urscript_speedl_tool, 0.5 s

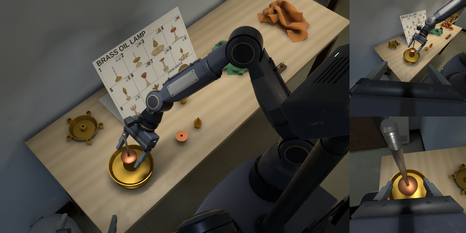R -152 1068 550, -48 75 -45, -68 0 73, 84. L -206 862 266, 3 54 84, 100 0 -3, 110. Base. Camera 1199, 0 84 55, 100 0 0

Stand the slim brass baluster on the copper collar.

speedl(in_tool([-0.011, 0.011, -0.088, -0.05, 0.04, 0.05]), a=5) # right
rq_move(61) # right
speedl(in_tool([0.000, 0.001, 0.000, 0.00, 0.00, 0.00]), a=5) # left
rq_move(0) # left
set_base([0.000, 0.000, 0.000])
